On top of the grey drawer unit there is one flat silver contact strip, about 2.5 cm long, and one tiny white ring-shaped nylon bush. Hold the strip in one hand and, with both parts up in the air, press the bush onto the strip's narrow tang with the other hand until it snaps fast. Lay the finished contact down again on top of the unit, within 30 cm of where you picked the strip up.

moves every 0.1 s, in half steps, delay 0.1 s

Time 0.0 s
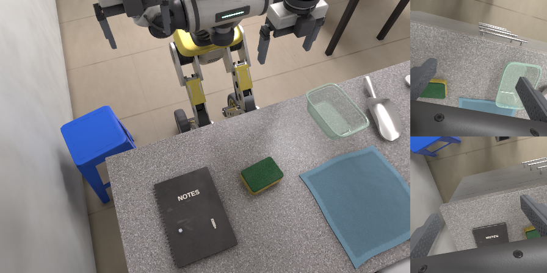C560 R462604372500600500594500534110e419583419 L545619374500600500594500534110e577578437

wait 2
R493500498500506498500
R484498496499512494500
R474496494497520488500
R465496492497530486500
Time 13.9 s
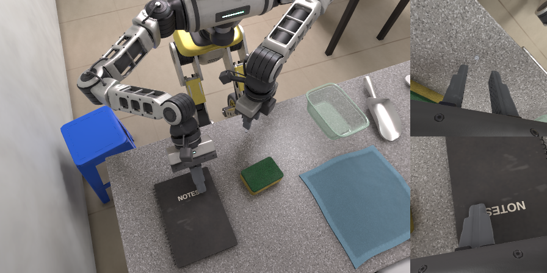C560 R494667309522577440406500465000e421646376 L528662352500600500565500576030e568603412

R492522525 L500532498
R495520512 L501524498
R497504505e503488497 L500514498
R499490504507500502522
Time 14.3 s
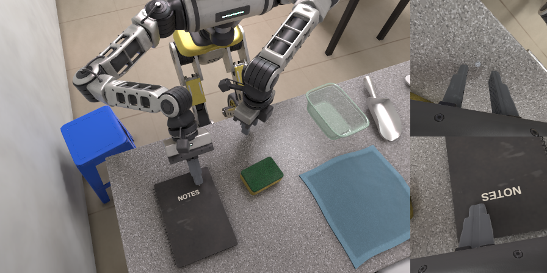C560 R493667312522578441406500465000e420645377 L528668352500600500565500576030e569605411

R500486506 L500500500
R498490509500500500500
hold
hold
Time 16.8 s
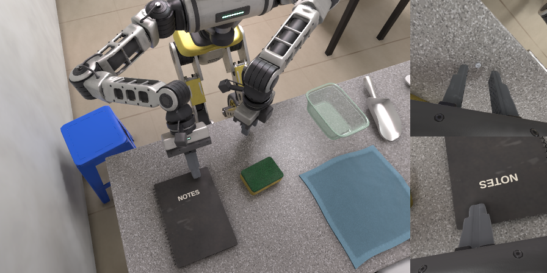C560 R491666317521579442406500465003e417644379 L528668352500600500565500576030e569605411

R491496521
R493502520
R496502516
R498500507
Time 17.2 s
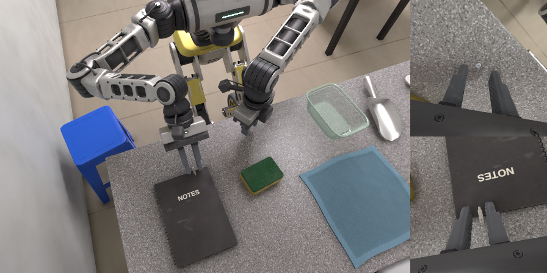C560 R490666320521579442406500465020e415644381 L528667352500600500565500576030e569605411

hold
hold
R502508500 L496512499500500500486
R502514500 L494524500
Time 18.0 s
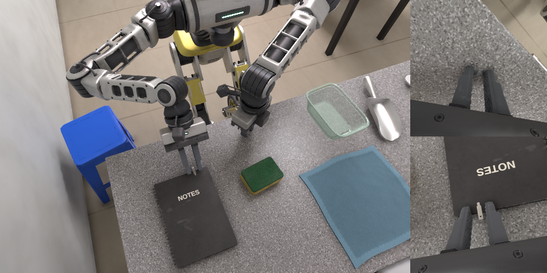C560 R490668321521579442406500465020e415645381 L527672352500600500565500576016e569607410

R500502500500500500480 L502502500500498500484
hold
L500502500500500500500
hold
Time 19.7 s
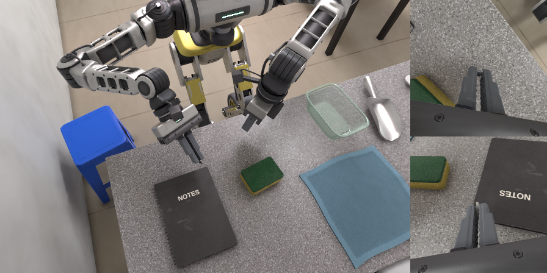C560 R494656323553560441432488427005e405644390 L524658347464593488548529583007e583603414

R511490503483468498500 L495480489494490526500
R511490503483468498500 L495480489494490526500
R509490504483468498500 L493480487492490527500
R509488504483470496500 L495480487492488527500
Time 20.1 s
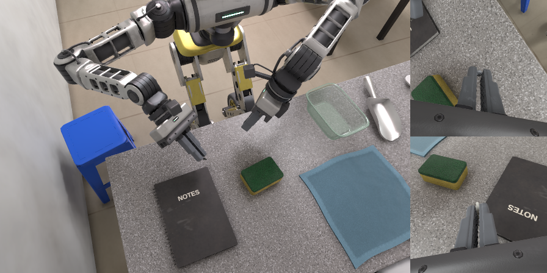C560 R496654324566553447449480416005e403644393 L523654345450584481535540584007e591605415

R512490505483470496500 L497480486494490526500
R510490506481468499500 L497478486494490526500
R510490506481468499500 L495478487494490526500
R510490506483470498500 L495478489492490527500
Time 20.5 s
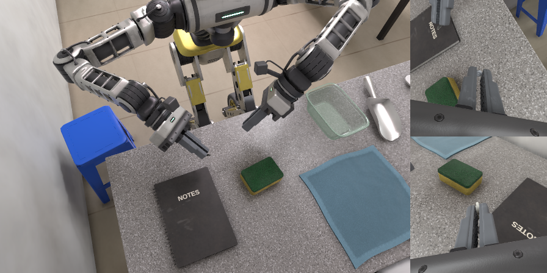C560 R498651325580544459472468410005e402645394 L522649342434570471517551584007e598609417

R510492508483470498500 L495480489492490527500
R510492508481468499500 L495480487494490524500
R510490508481468497500e508504490 L495482487494490524500e520514505
R510492508483468496500 L493484487492490527500
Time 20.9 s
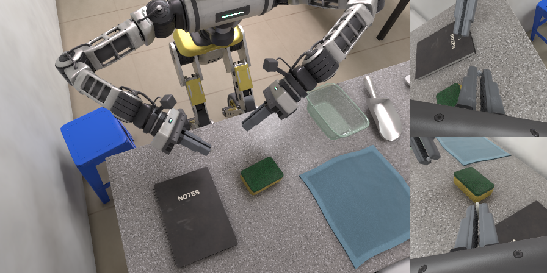C560 R501649327589537474492456411005e403647393 L521644339425554462500557582007e604612418

R511490510483468498500 L493486487492490527500
R517486512483470498500 L484490485494490524500
R525482517485474498500 L477492481495492522500
R529484517487480499500 L475500482496494517500
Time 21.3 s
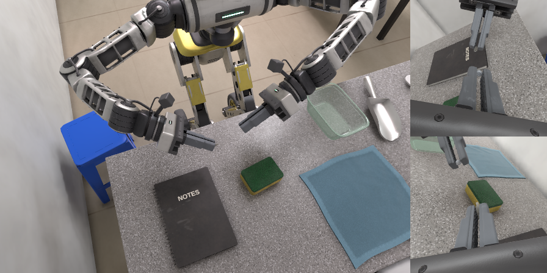C560 R504647329593534488508446416005e407649388 L517642336420539455485559579007e606618417

R526486514492486500500 L480504486497496511500
R515492509496492499500 L488504495
hold
L498500500500498500500
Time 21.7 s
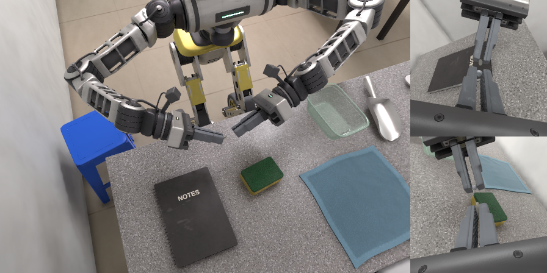C560 R508645331594533493514443419005e410650386 L515643334419535453481560578007e605621415

L500500500
L500500500500500500500
L500502498
L493504496
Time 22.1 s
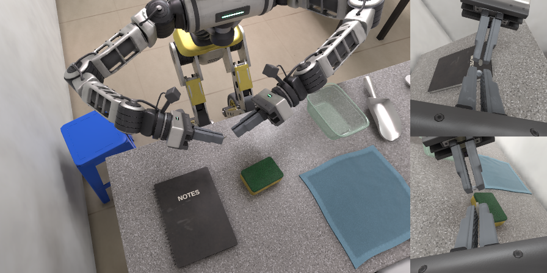C560 R508645331594533493514443419005e410650386 L514643334419534453480560578007e605621415

L484506494
L484508492
L485508491
L488506495
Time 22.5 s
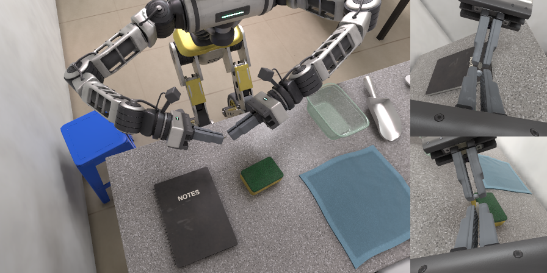C560 R508645331594533493514443419005e410650386 L511645332419535453480560578007e602622413

L493502498
L496502499
hold
L497500503
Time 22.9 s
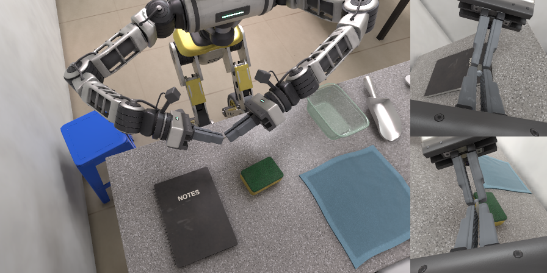C560 R507645331594533493514443419005e409650386 L510645332419534453480560578007e602622413

L497498503
L497498503
L496498501
L498500500
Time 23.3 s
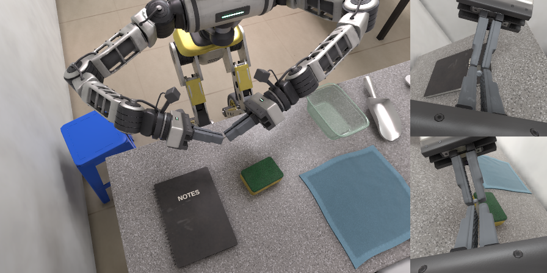C560 R507645331594533493514443419005e409650386 L510644333419535453480560578007e602621413

L500502498
L501502496
L500500494
L500498494
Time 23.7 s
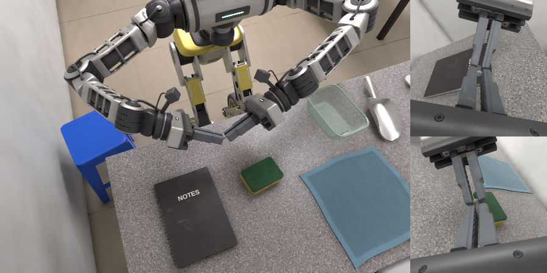C560 R508645331594533493514443419005e410650386 L510645332419535453480560578007e601622413

hold
L498500499
L498502500
L496502501
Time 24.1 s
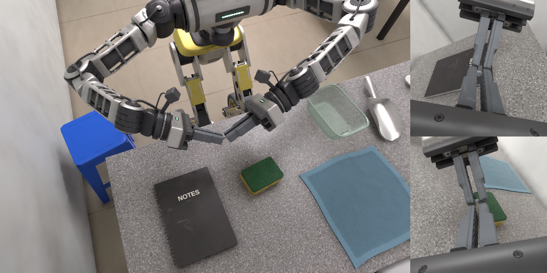C560 R507645331594533493514443419005e409650386 L510645332419534453480560578007e601622413

hold
L498502499
hold
L498502500
L499502502
L499502504
L500502502
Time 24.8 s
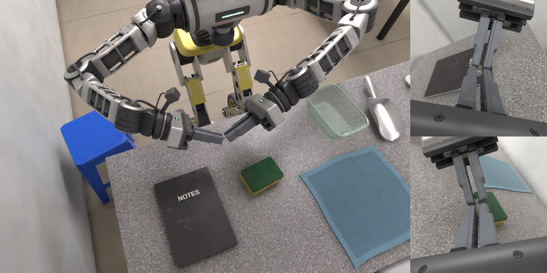C560 R507645331594533493514443419005e410650386 L510645332419534453480560578007e602622413

L502504500
L503506497
hold
L500502498
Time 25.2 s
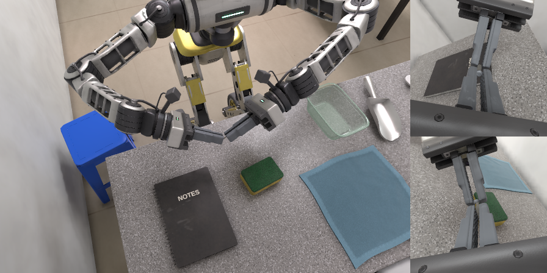C560 R508645331594533493514443419005e410650386 L510645332419534453480560578007e602623413

L498498500
L498498499
L497498497
L499498496
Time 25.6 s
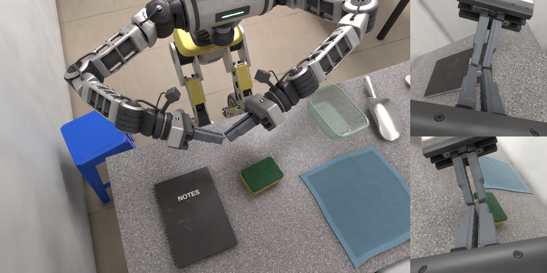C560 R508645331594533493514443419005e410650386 L510645332419535453480560578007e601622413

L499496496
L499500496
L496502501
hold
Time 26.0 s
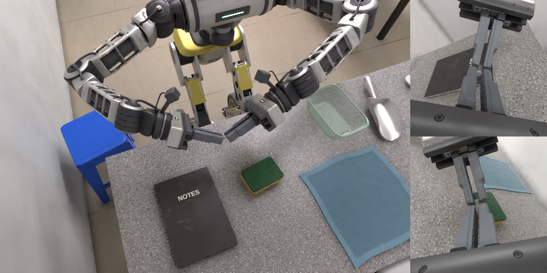C560 R507645331594533493514443419005e409650386 L510645332419534453480560578007e601622413

hold
hold
L499502502
hold
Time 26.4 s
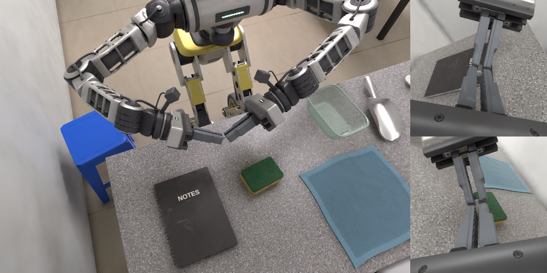C560 R507645331594533493514443419005e409650386 L510645332419534453480560578007e601622413

L499500502
L497498503
L495496503
hold
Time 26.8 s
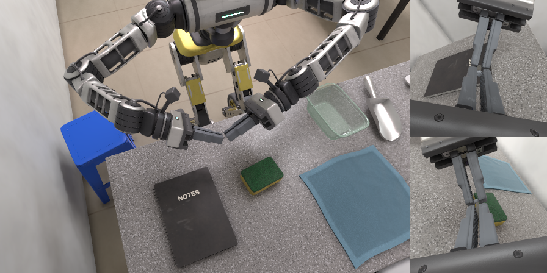C560 R508644331594533493514443419005e410650386 L510644332419535452480560578007e602621413

L498500500
L500502498
L501502498
L501500496
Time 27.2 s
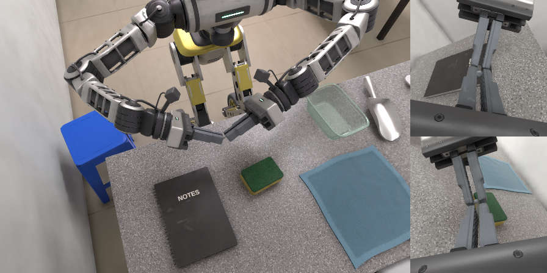C560 R508645331594533493514443419005e410650386 L510645332419535453480560578007e601622413

L500498494
hold
L500500498
L500502500
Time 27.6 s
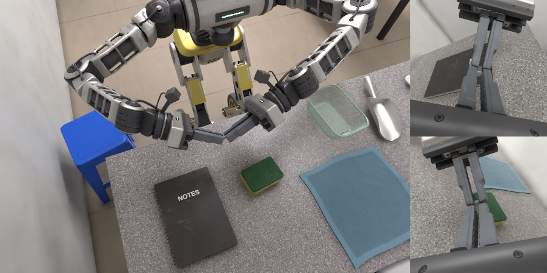C560 R508645331594533493514443419005e410650386 L510645332419535453480560578007e601622412

hold
L500502500
hold
hold
L498500499503504497500
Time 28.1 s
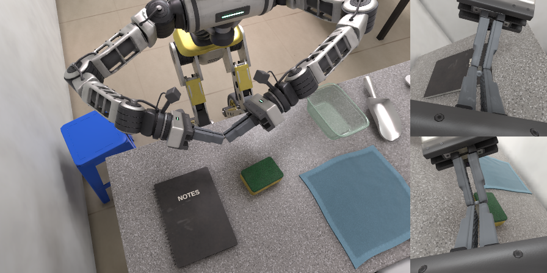C560 R508645331594533493514443419005e410650386 L509645332419534453480560578007e601622412

L495502497507508494500
L491504496505508497500
L486506495
L484508496502502500500
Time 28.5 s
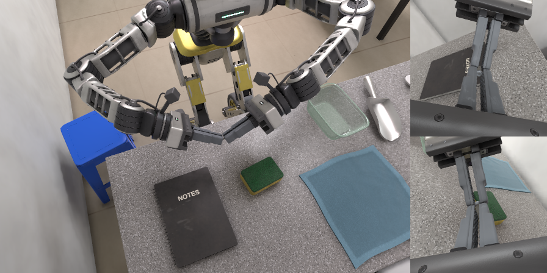C560 R507645331594533492513443419005e409650386 L509645331418538458485557581007e599623411

L482508494
L484508494
L484508496
hold
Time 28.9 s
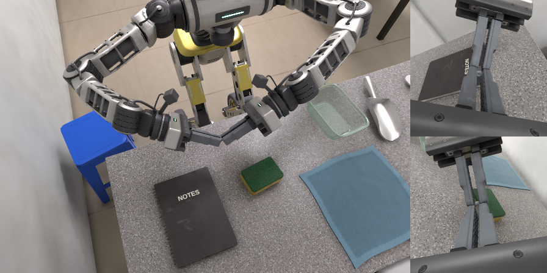C560 R506645330594534491513443419005e409649386 L508646330417538459486557581007e597624410

hold
L494502501
L501500506
L506498507
L505498505500500498510
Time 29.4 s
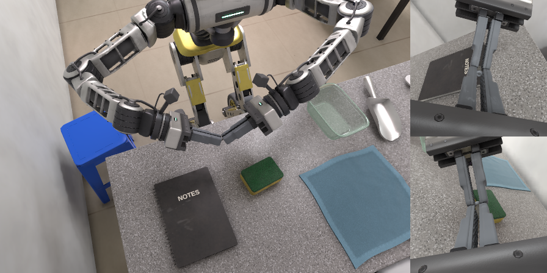C560 R507645331594533492514443419005e409650386 L509645332417538459486557581007e599623411

L503498503500500498506
L502498501
L509496504
L514494507500500500487
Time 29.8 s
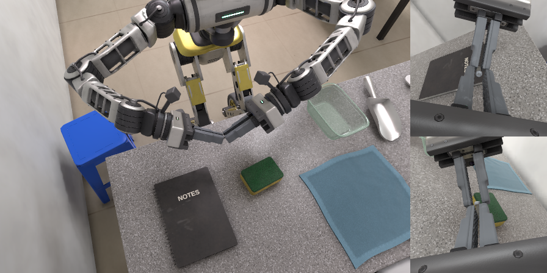C560 R508645331594533493514443419005e410650386 L510644332418539459486557581013e600622412

hold
L502498501
hold
L500500500
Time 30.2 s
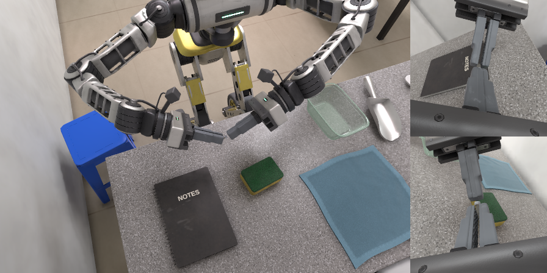C560 R508645331594533493514443419005e410650386 L511644333418539459486557581000e601622412

L495502497
L490504494
L486508495
L484510496
L480512495e484500492
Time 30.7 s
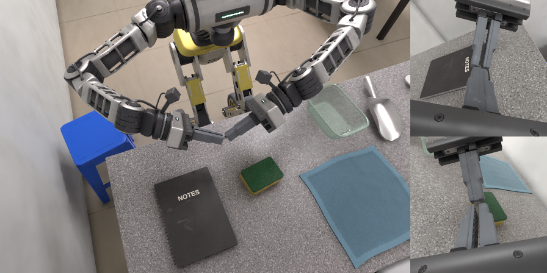C560 R507645331594534492514443419005e409650386 L509645332418539458486557581000e599623411

L478514493e482500492
L476514496
L474514496
hold
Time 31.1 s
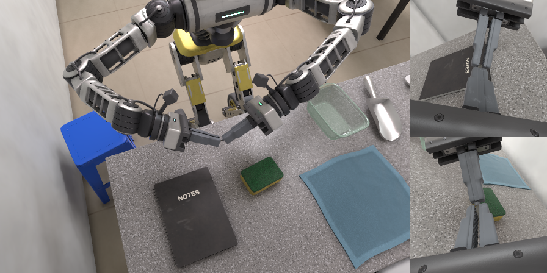C560 R506646330593535491513443419005e409649387 L508645330418538458485557581000e597623410

L480512501
hold
hold
L493506504
L504498507
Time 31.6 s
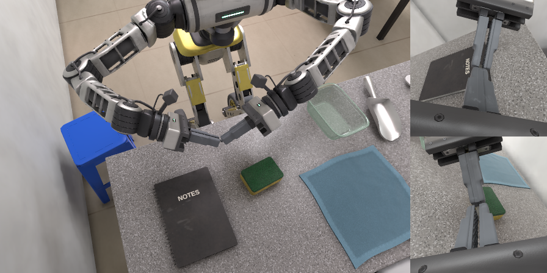C560 R506646330593534491513443419005e409649387 L508646331418539458486557581000e598623411

L511494510
L515494511500500500515
L512494507
hold
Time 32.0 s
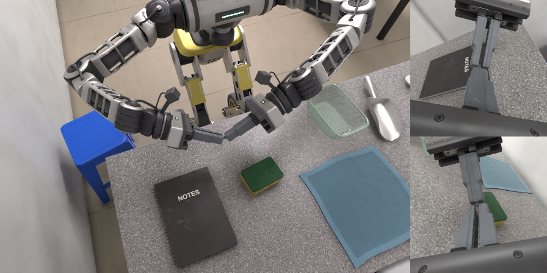C560 R508645331594533493514443419005e410650386 L511644333418539458486557581015e601622412

hold
hold
L500500500
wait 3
L500500500500500500497
hold
